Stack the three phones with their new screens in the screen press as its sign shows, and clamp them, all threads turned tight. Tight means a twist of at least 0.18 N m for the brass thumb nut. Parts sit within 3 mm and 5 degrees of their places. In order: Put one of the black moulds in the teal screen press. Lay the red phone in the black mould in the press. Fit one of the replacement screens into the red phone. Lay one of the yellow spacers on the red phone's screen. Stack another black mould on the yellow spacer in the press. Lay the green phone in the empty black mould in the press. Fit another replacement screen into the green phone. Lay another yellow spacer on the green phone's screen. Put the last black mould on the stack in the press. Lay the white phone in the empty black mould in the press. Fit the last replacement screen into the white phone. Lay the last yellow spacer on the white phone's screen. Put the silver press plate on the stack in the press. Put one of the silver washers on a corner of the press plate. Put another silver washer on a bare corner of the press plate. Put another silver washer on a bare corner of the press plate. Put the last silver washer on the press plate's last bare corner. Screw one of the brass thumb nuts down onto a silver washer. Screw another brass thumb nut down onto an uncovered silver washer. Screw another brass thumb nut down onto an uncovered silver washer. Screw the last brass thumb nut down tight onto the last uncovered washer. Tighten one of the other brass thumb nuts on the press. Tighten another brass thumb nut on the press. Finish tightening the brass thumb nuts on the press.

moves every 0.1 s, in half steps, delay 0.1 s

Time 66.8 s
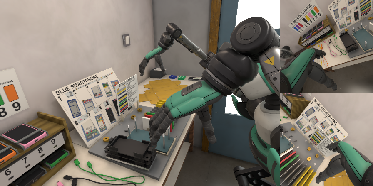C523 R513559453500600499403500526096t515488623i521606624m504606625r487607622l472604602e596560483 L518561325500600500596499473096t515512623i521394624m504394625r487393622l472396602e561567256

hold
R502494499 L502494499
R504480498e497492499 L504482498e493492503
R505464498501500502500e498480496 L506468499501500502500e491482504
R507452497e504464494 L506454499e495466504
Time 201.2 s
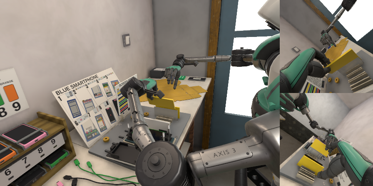C523 R538581464468578446463438431079t515500625i524594625m506594625r490540566l478540559e633555473 L507583428513583554457554427000t515461624i525446625m507446626r490458556l478458551e506569309

R452496405491500505500e489542490 L455504422531502481500
R453494407491500505500e482540490 L461504432527500483500
R451496408491500505500e478534490 L471504449520500487500
R451494408493500504500 L484502470514500492500
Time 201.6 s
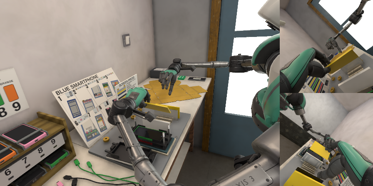C523 R528581445466574442465433435079t515500625i524594625m506594625r490540566l478540559e630563471 L499583413522568570464572441000t515461624i525446625m507446626r490458556l478458551e512580295

R453496407493500504500 L492502486
R454496409493502504500
R460496419493502504500 L499498498499502498500
R469498437495500503500
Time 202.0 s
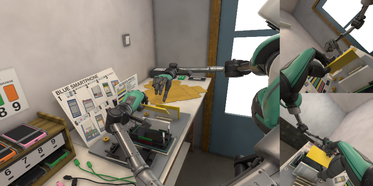C523 R518580426464571439466429438079t515500625i524594625m506594625r490540566l478540559e623569469 L497583411524565572466575444000t515461624i525446625m507446626r490458556l478458551e514583292

R478498457497500502500
R486498473e487502498 L501500502t503479492i497508497m498511494r500499500
R493498485498500501500e495498499
Re500498500
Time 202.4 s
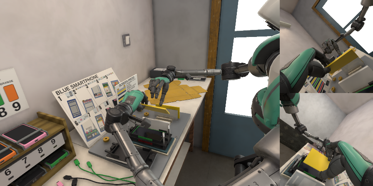C523 R513579418464569437467428439079t515500625i524594625m506594625r490540566l478540559e618572468 L497583411525565572466575444000t515461624i524446625m506446626r490457556l478458551e514583293

hold
hold
hold
R494510494496498505500e494520490
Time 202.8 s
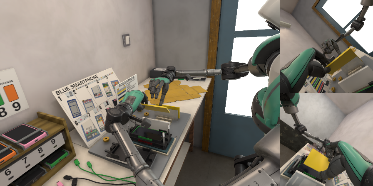C523 R513580417464569437467427440079t515500625i524594625m506594625r490540566l478540559e618572468 L497583411525565572466575444000t515461624i523445626m505446626r490457556l478458551e514583293

R488520488493496507500e485538479
R488528484493496504500e482538478
R488524484495498503500e486524485
R490520483
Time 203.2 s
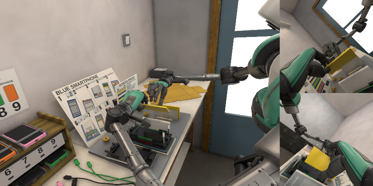C523 R511583415463565433471424442079t515500625i524594625m506594625r490540566l478540559e616577465 L497583411525565572466575444000t515461624i523445626m505446626r490457556l478458551e514583293

R493514485
R496506490
hold
hold
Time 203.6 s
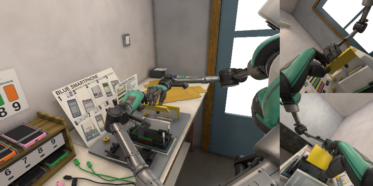C523 R510586413463564433471423443079t515500625i524594625m506594625r490540566l478540559e614579463 L497583411525565572466575444000t515461624i523445626m505446626r490457556l478458551e514583293

hold
R500498500502498499500
R500498500503498498500 Lt502480492i498510496
R500498500503498498500
hold
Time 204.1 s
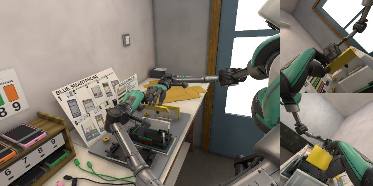C523 R509586413464565433471424441079t515500625i524594625m506594625r490540566l478540559e614579463 L497583411525565572466575444000t514461624i523445626m505446626r490457556l478458551e514583293

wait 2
Rt500504500i500495500m500495500
hold
Rt500504500i500495500m500495500
Rt500504500i500495500m500495500
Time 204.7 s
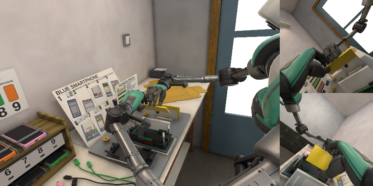C523 R510586413464566434471425441073t515502625i524590625m506590625r490540566l478540559e613578463 L497583411525565572466575444000t514461624i523445626m505446626r490457556l478458551e514583293

Rt500504500i500495500m500495500
Rt500504500i500495500m500495500
Rt500504500i500495500m500495500
Ri500498500m500498500
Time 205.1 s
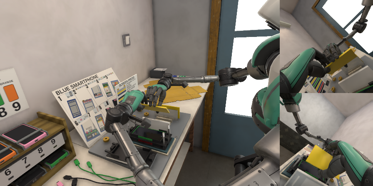C523 R510586413464566434471425441064t515506624i524585625m506585625r490540566l478540559e613578463 L497583411525565572466575444000t514461624i523445626m505446626r490457556l478458551e514583293

Rt501513500i499494500m500495499r500500498l501500499
Rt501522498i499490499m500491498r500500497l501500497
Rt501524498i499489499m500489498
Rt501524497i499487499m500488498r500500497 Lt501480492m501510495
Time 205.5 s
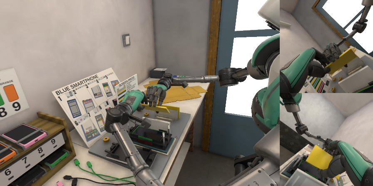C523 R510586413464566434471425441061t515508625i524584625m506584625r490540564l479540558e613578463 L497583411525565572466575444000t514461624i523445626m505446626r490457556l478458551e514583293

Rt501524497m500487498r500500497l500500498
Rl500500498
Rr500500497l500501498
Rt502533494i499483498m499483496l500501498 Lt500490496i499505498m499505497
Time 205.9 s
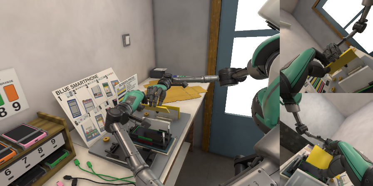C523 R510586413464566434471425441060t515508624i524584625m507584625r490540561l479540555e613578463 L497583411525565572466575444000t514461624i523445626m507446626r490457556l478458551e514583293

Rt502535493i499482498m499482496r500501497l500501498 Lt499500500i499500500m499500500
Rt502536493l500501498 Lt500501500i500499500m500499500
Ri498481498l500501498 Lt500501500i500498500m500498500
Rr500501499 Lt500502500i500498500m500498500
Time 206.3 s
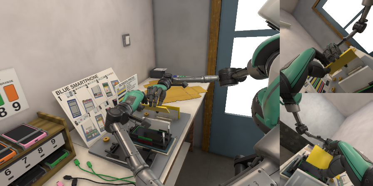C523 R510586413464566434471425441060t515509625i524583625m506584625r490541558l478541552e613578463 L497583411525565572466575444004t514463625i523444626m507444626r490457556l478458551e514583293

Lt500502500i500497500m500497500
Lt500506500i500494500m500493500r500502503l501502502
Rr499501499 Lt501505500r500503504l500501502
Lm499496500r500502506l501502505
Ll500501503
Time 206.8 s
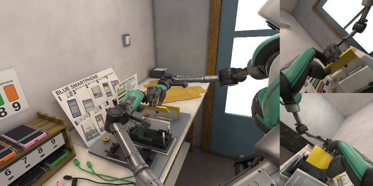C523 R510586413464566434471425441060t515509625i523583625m506583625r490542557l478542551e613578463 L497583411525565572466575444015t514468625i523438626m507438626r490459558l478459552e514583293

Ll501502504
Lr500500502l501501503
L497492488r500500502
L488478470r500500502l500500502
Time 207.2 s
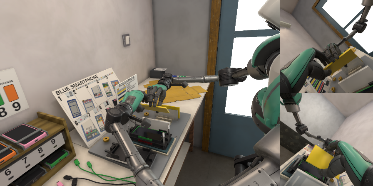C523 R510586413464566434471425441060t515509625i523583625m506583625r490542556l478542551e613578463 L497583411525565572466575444017t515469625i523437626m506437626r490460563l479461557e514583293

R501498497503500498500 L476474442497500502500r500500502
R498500492507500496500 L465484420490502504500r500500502
R493502485515500491500 L454498406485504502500l500500501
R489504478525500487500 L449508402485504502500e499468452
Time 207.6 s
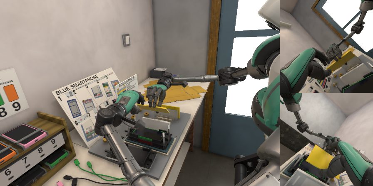C523 R509586412466568436470427439060t515508625i523583625m506583625r490542556l478542551e613578464 L492579398524568569465572441017t515469625i523437626m506437626r490460566l479461559e514580286

R487506475530500484500 L447512401483504503500e499466456
R486508473533502482500 L448512400483504503500e499468461
R487508471535502481500 L448512400483504503500e500472469
R484508470535502481500 L449512402483504503500e499474475
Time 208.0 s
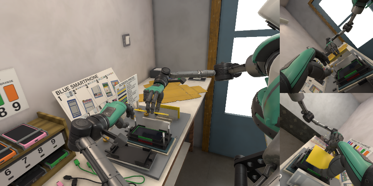C523 R507589407475584452461446425060t515508625i523583625m506583625r490542556l478542551e607571465 L481582377524576560462565434017t515469625i523437626m506437626r490460566l478461560e514574277

R484506470535502481500 L449512402483504503500e497472480
R484510470535502481500 L449514402480504503500
R486508469535500481500 L454512409483504503500
R486510469535500481500 L459510422485504502500
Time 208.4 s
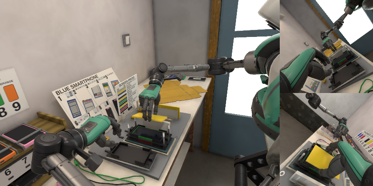C523 R504591402487596475455472415060t515509625i523583625m506583625r490542556l478542551e598562465 L470585357524583550459556428017t515469625i523437626m506437626r490460566l478461560e514568272

R485522472532500483500 L469508442489504502500
R488542477527502486500 L481504465494502501500
R493554485518502491500e470494481 L492502484
R499550494510500496500
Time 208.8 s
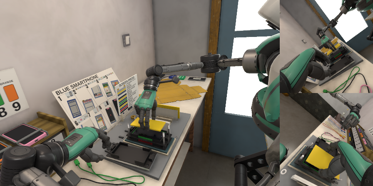C523 R502598397499600496452496412060t515509625i523583625m506583625r490542556l478542551e586556459 L465587346524586545457551426017t515469625i523437626m506437626r490460566l478461560e513566272

R500534500 L503500501498500501500
R502516499
hold
hold
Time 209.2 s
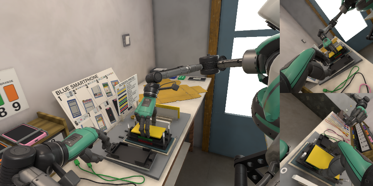C523 R502604397500600498453499412060t515509625i523583625m506583625r490542556l478542551e585557458 L465587346523586544457550425017t515469625i523437626m506437626r490460566l478461560e513566272

hold
R501504502499500503500 L500498500
R501510502499502503500
R503514501499502503500
R502514499
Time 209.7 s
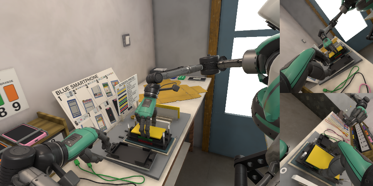C523 R501605397499600498452498412060t515509625i523583625m506583625r490542556l478542551e585558458 L465587345523586544457550425017t515469625i523437626m506437626r490460566l478461560e513566272

R500510500
hold
L500500500
hold
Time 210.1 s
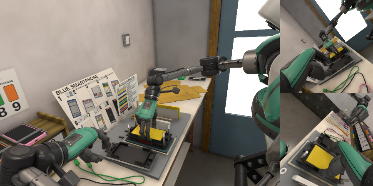C523 R501607397498600498452497412060t515509625i523583625m506583625r490542556l478542551e586559458 L465587345523586545457550425017t515469625i523437626m506437626r490460566l478461560e513566272

Rt501527496i500486498m500487497
Rt500509500i500495500m500495500
Rt500499500i500501500m500501500
Rt500499500i499501500m500501500
Rt500499500i500502500m500502500
Rt500498500i500502500m500502500
Rt500495500i500506500m500506500r500499501l500499501
Rt500496500i500505500m500505500r500497503l500500503
Rt500499500i500502500m500502500r500499506l500499503
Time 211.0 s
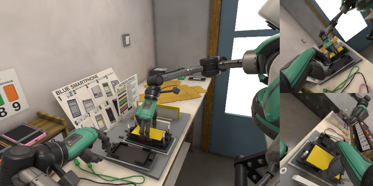C523 R501607397498600498452497412071t515503625i523589625m506589625r490542557l478541552e586559458 L465587346523586545457550425017t515469625i523437626m506437626r490460566l478461560e513566272

Rr500499505l501498506
hold
Rt500501500r500500502l500500503
Rr500500502l500500502
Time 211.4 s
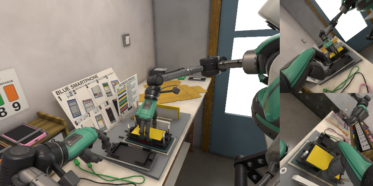C523 R501607397498600498452497412072t515503625i523590625m506590625r490540563l478539558e586559458 L465587346523586545457550425017t515469625i523437626m506437626r490460566l478461560e513566272

R500494500t500497500i500504500m500504500r500500502
R500474500t500491500i500509500m500509500r500500502
R499446498t500491500i500510500m500510500r500500502l501500501
R492420491
R480410479500498500500e470458485
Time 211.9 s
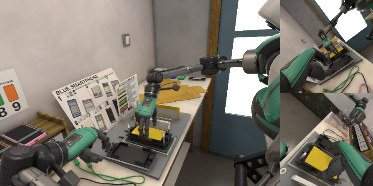C523 R501602397498600498452497412087t515496625i524598626m506598626r490540565l478539559e585557459 L465587346523586544457550425017t515469625i523437626m506437626r490460566l478461560e513566272

R456432454500496500500e445464461
R435468432502492499500e426478433
R425502419502492499500e422494414
R427524423500494500500e431504411
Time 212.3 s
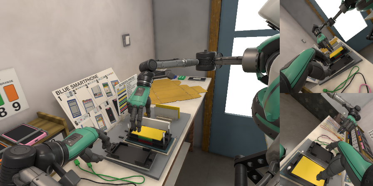C523 R493589388499600498454497411092t515494625i524600625m506600625r490540566l479539560e575551451 L465587346523587544456550425017t515469625i523437626m506437626r490460566l478461560e513566272

R445558440500496500500e452522426
R465584463501496502500e475536447
R486584485e491538473
R495562496499500503500
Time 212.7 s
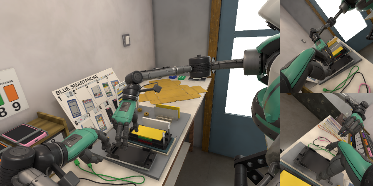C523 R482599376500600498458499409092t515494625i523600625m506600625r490540566l479539560e565554435 L465587345523586544457550425017t515469625i523437626m506437626r490460566l478461560e513566272

R501536502
hold
hold
hold
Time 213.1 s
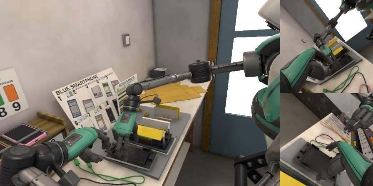C523 R481608376499600498458498409092t515494625i523600625m506600625r490540566l479539560e565558434 L465587346523586544457550425017t515469625i523437626m506437626r490460566l478461560e513566272

R500514500
R500526500
R500528500
R500522500
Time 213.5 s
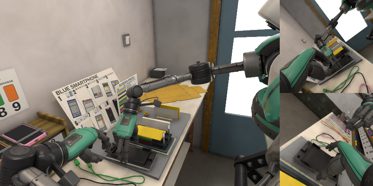C523 R481611376499600498458498409092t515494625i523600625m506600625r490540566l479539560e565559434 L465587345523586544457550425017t515469625i523437626m506437626r490460566l478461560e513566272

R500518500
R502518499
hold
hold
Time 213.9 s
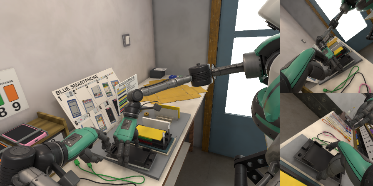C523 R481615375499600498458498409092t515494625i523600625m506600625r490540566l479539560e565562433 L465587345523586545457550425017t515469625i523437626m506437626r490460566l478461560e513566272

hold
R500500500t500502500i500497500m500498500
Rt500504500i500495500m500495500
Rt500504500
Rt500504500i500496500m500495500
Rt500504500i500496500m500495500
